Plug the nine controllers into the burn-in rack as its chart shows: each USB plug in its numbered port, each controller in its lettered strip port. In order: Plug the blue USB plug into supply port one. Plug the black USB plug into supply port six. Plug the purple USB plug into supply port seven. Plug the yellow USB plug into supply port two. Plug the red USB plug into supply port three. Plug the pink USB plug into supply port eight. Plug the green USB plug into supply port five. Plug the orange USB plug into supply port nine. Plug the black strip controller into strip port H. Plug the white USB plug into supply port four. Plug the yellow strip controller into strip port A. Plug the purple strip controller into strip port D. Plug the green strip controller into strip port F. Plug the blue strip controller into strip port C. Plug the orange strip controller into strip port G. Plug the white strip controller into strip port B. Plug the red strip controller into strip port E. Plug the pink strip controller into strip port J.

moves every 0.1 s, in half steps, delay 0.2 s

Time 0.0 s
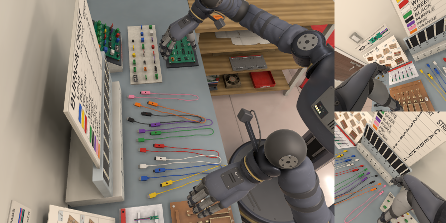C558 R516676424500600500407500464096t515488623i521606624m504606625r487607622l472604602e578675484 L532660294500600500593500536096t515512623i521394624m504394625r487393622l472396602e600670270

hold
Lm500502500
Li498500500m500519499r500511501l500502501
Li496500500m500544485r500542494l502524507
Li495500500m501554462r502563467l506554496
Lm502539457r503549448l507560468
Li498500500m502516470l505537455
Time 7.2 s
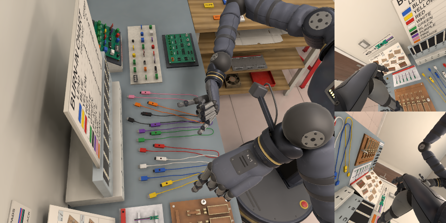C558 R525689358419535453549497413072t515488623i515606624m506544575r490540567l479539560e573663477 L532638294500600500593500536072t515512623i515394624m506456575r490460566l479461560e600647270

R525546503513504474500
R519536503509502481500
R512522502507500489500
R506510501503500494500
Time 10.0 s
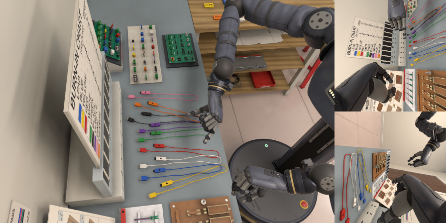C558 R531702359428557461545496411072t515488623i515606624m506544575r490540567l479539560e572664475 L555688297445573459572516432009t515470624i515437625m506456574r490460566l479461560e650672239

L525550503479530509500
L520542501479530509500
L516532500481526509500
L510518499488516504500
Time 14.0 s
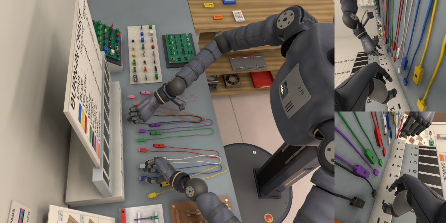C558 R469735391422558526466497406019t515522625i516568626m506544574r490540566l479539560e567702461 L487736328419558492512503401011t515472624i515436625m506456574r490460566l479461560e576687248

Rt500503500i500498500m500499500r500500499
Rt500506500i500495499m500500499
Rt500513497i501489496m500500497r500501498l500500498
R500502500t499500500i499502500m500501500r500500501l500499501 L500500500
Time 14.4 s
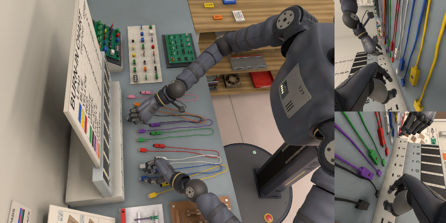C558 R469736391423558527465497406010t516528624i516563625m506543574r490540565l479540559e567702460 L486736328418557492512504401011t515472624i515436625m506456574r490460566l479461560e576687248

R500514500m500500502 L500514500
R500530500500500502500m500500502 L500528500
R500540500 L500540500
R500542500 L500542502
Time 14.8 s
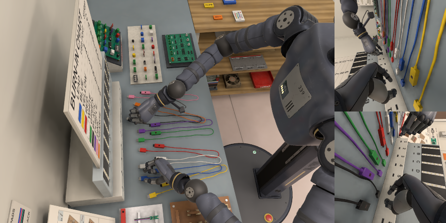C558 R469738391423558527465497406009t515530624i515563625m506544574r490540566l479539560e568704459 L486738328419558492512503401011t515472624i515436625m506456574r490460566l479461560e576689249

R500534500 L500534500
R502524500 L500522500
Rt502500501 L500516498t502500501
Rt503500501i500501501 Lt503500501i500499501
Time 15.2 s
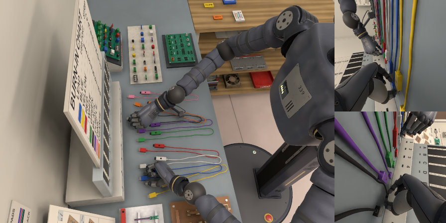C558 R469745391422557527465496406011t513528624i515564625m506544574r490540566l478539560e570706457 L486745328418557492512504401011t513472624i515436625m506456574r490460566l479461560e578693251

R500514500
Rt504499500 L500516498t504500500i500498501
Rt504505500i501496500 Lt503494500i500503500
Rt503506500i501494500 Li501505500
Lt503493500
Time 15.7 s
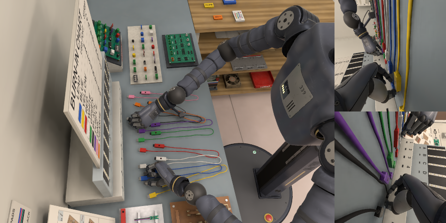C558 R469745391421556526465496406010t513529624i515564626m506544574r490540566l478539560e570707456 L486745328418556493512504401010t512471625i515436625m506456574r490460566l479461560e578694252

R498516502t502506500i501492500 Lt503493500i501506500
Rt502506500i501491499 Lt502493500i501507500
Rt502501500 Lt502497499i501505499
Rt503510497i502487496m500500499r500500499l500501499 Lt503489496i502512496m500500499r500500499l500500499
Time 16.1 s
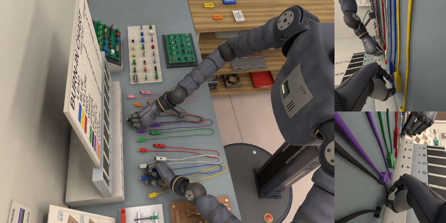C558 R469745391421556526466495406004t513533625i515562627m506544574r490540566l478539560e570707456 L487745329417556493512505401004t513466625i515438627m506456574r490460566l479461560e578694252

Rt504518493i504479492m500500497r500500497l501500497 Lt504481493i504520492m500500497r500500497l500500497
R501514504501500496500t504525490i505473488l501501497 L497512496t504476491i505526489l501500497
R508506503499494496500t504522491m500500497r500500497 L499490496500498498500t504478491i505525489m500500497r500500497
R518496501500486498500i505472488m500500497r500500497l501500497 L499464492502496500500t504478491i505526489m500500497r500500497l501499497
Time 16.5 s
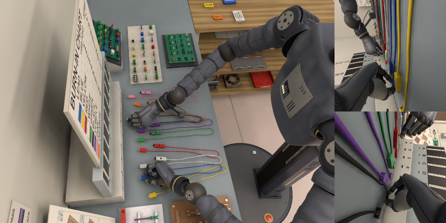C558 R469745390421556526466495406001t514536624i515561627m506544572r490540564l479539557e570707457 L487745329418556493511505401001t513464624i515439626m506456572r490460564l479461557e578694252

R532488498498478500500t503522491m500500497r500500497l500500498 L493438481504496501500t503480493i504521492m500500497
R537478493496470503500m500500497r500500497l500500498 L487436467505496503500t502486496i502514495m500500497r500500497l500500498
R521464489494468503500t503521492i503475490m500500497r500500497l500500498 L475470451507496505500t502489496i502512496m500500497r500500497l500500498
R500462484494468503500t505523491i503474488m500500497l500501498 L462506445507496505500m500500497l500500498
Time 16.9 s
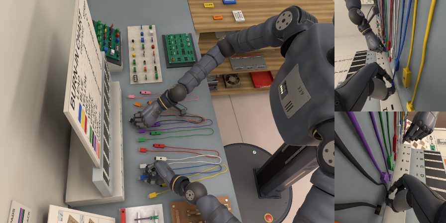C558 R474743389419556515478494403001t513536624i517560626m506544569r490540561l479540555e570701465 L485736326418556492514507401002t513465624i516440626m506456569r490460561l479460555e579688247

R479476479494466503500m500500497r500501498l500501498 L456522460t503487496i502513496m500500497r500499498l500499498
R467494480494468501500t507523491m500500497r500501498 L459516481502500502500i502512496m500500497l500499498
R465500493496482501500i502475489m500501498l500501499 L475508497m500500497r500499499
R471498498 L492504501t502488496m500499498r499499499l500499499
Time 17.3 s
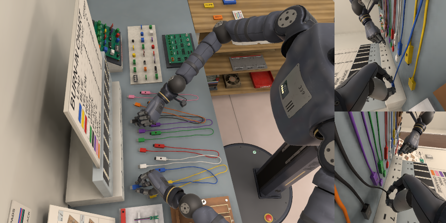C558 R473737385416554492502490401001t511535624i519558626m506544565r490540558l478541552e558687470 L477736316416554493516511402003t514465624i516440626m507456565r490459558l479459552e577687247

R486498498t508521493i502479492m500501499r499501499l500501499
Rt506515496i503485495 L500498498
Rt504513496i502487496r500501499 Lr500499499
R498500500t502513496r500502499
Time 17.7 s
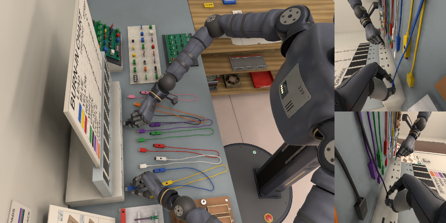C558 R468737384416554488507488401003t515534625i516559626m506545563r490541557l478542551e554683469 L475737316416554493515511402003t514465624i516440626m507455563r490458557l478458551e576687247

hold
Rt501513496
hold
hold
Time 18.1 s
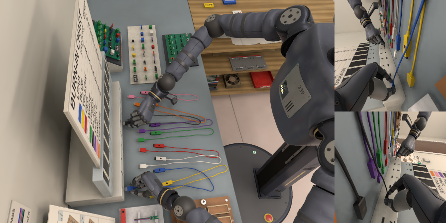C558 R467737384417554488507488401003t516534625i515560627m506545563r490543556l478542551e554683469 L475737316416554493515511402003t514465624i516440626m507455563r490458556l478458551e576687247

R500500498502494498500
R498498498503488495500
R496496501505488495500t500514496i502485495
R496498503505490495500t500513496i502486495
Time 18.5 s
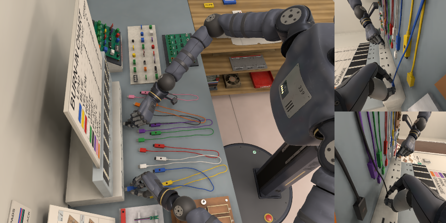C558 R467737383418555485511490401003t516534625i515560627m506545563r490543556l478542551e551679469 L475737316416554493515511402003t514465624i516440626m507455563r490458556l478458551e576687247

R498498502504494497500
hold
hold
hold
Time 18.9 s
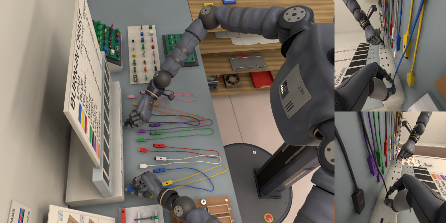C558 R467736384420557483516492402003t515534625i515559626m506545563r490543556l478542551e547672468 L475737316416554493516511402003t514465624i516440626m507455563r490458556l478458551e576687247

hold
R498502500498500500500t501512496i502487496 L498502500500504502500t502488497r500499500
R498502500496500503500 L496502499503506504500t502489497i502511497
R498502500t501511497i502488497 L492500499i501510497
L492500499500502502500t502490497
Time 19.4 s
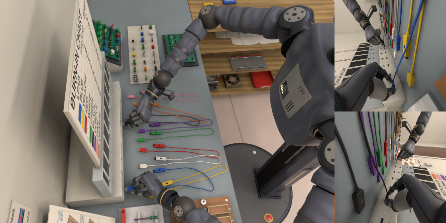C558 R467737384419556482516491402003t514534625i515559626m506545563r490543556l478542551e547673468 L475737316415553495513512402003t514466625i516440626m507455563r490457556l478458551e576687247

R494498499t500510497i502488496 L492500499
R492500499m500500501r500500501 L494500499i501509497
R492500499i502489497 Lm500500501
R494500499i501490497l501500501 L496500499t501489497i502511497
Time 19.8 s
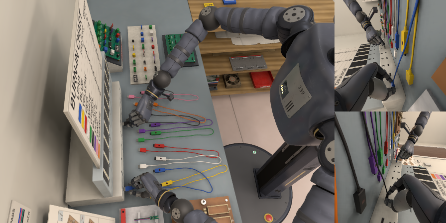C558 R466737384419556482516491402004t514534625i516559626m506545563r490543556l478542551e547673468 L473737316415552496512513402003t514466625i515440626m507455563r490457556l478458551e575686248

Rt501512497 Lt501487496i502513496
R496502501t501513496i502487495 Lt501486496i502514495
Rt501514496i502486495r500500499 Lt501485495i502516494m500500499
Rt502516495i503484495m500500499l500500499 Lt502483495i503517494
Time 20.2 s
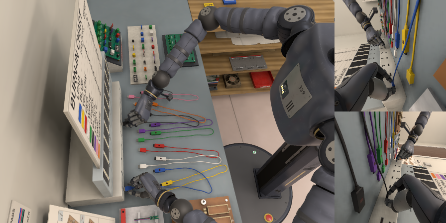C558 R465737383419556482516491402003t514534625i515559627m506545563r490543557l479542552e546673467 L473737316415552496512513402003t514465624i516440626m507455563r490457556l478458551e574686248

Rt502518494i503483494 Lt502482494i503517494
Rt502519493i503481493
Rt502521492i503479491 Lt502479493i503520493
R496502499496500499500t503524491i504476490 L496502501496500499500t502476491i504523491
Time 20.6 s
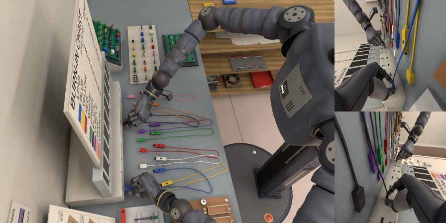C558 R465737384419556482516491402003t514534625i516559626m506545563r490543556l478542551e546673467 L473737316415552496512513402003t514465625i516440626m507455563r490457556l478458551e574686248

R494502499494500499500t503525490i505475489 L496502499494500499500i504524490
R492502499 L494500499
R490502499 L490500499498500500500i503524489
R488500500 L488502500
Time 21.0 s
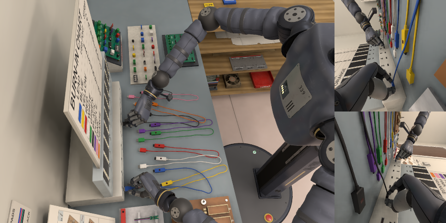C558 R465737383419556480516488402003t514534624i516558626m506545563r490543556l478542551e546674467 L473737316415552495512510401002t514465625i521441626m507455563r490457556l478458551e573685248

R484502498 L486504498
R482504499 L481504497t504476491i503523490
R480504499 L479504497
R477502497 L479502497
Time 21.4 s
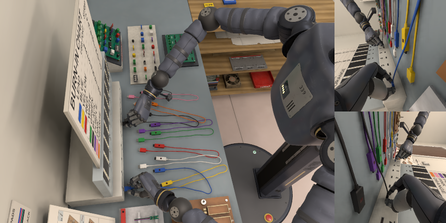C558 R464737383420556480516488402002t514534624i516558626m506545563r490543556l478542551e546673466 L472737316415552495512509401002t513465625i517441626m507455563r490457556l478458551e572685248

R475502497 L479504497
R477502497 L479504497
R478502499 L479504497
R478502499 L479504497
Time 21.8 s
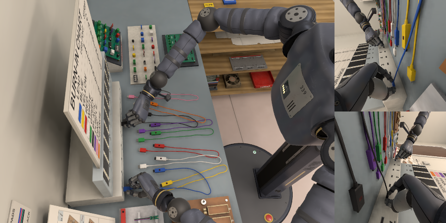C558 R463737383420556480516488402002t515534624i516558626m506545563r490543556l478542551e544673465 L471737316415552495512510401002t515465625i519441626m507455563r490457556l478458551e571684248

L479506497
R478504499
hold
Rt500525491
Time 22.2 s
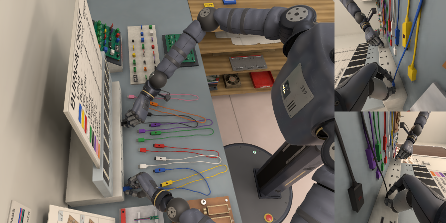C558 R463737383420556480516488402003t515534624i516558626m506545563r490543556l478542551e544672464 L470737316415552495512510401002t515465625i519441626m507455563r490457556l478458551e570684249

Lt504475490
R482502499t500519494i504481493 Lt503481494i500518493
R492502499500500500500t500507498i501494498 L492502497t501494498i500506498
R500500500t500500499i499501500 L502500500t500501500i501499500
R504500499t500498500i498502500 L504500499t500502500i501498500
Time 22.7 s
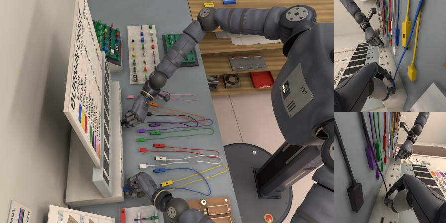C558 R462736383420556480516488402004t516533625i518558626m506545563r490543556l478542551e544672465 L471737316415552495512509401003t515466625i518441626m507455563r490457556l478458551e571684248

R506498501t500497500i499503500 L506498501t500503500i500497500
R515490504t500497500i499504500 L516492502t500504500i500497500
R527482506t500495500i499506499m500499505r500498504l500498504 L529484502500498500500t500505500i498495500m500501505r500502503l500502504
R541472502504500499500t500498500i500504499m500499504r500499503l500499503 L545472502499490496500t500503500i497497500m500502507r500501503l500501503
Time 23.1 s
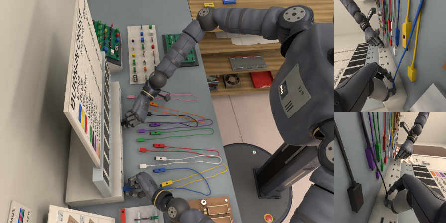C558 R463736383420556480516488402008t515531625i516562626m506545563r490543556l478542551e546672467 L471736316415552494512509401007t515469625i519438626m507455563r490457556l478458551e573684247

R553468493508502499500m500499507r500498507l501498506 L561466500497484494500m500502507r500502506l501502505
R565482471508504501500i499500500m500500504 L574480484495480493500i498500499m500500506r500500504l501500503
R566504454508504501500i500499500m500501504r500500504l500500503 L581502471495478493500m499500505r500500504l500500503
R549520459508504499500i500499500m500500502r500500502l500500502 L563520477497480494500t500499500m500500502r500500502l500500502
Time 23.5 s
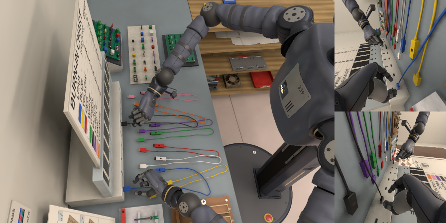C558 R475731381419557483515492401012t515528625i515566625m507544570r490540563l479539557e551674473 L485731314418555485523507403012t515472625i516434626m507457571r490459562l479460556e583685243

R527526474506502499500m500500502r500500502l500500502 L537528489497484496500m500500502r500500502
R511520488m500500502 L514522498r500500502l500500501
R502510498 Ll500500501
Rm500500502 Lr500501501
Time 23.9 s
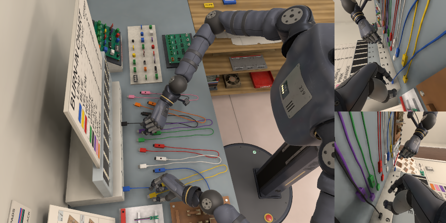C558 R482735375419558487513496401012t515528625i515566625m507544572r490540565l478539559e554682470 L494735310422557475534504406011t515471625i516434625m507457574r490459565l478460558e592689243

Lr500501501
hold
Ll501500501
R500502500 L500504502
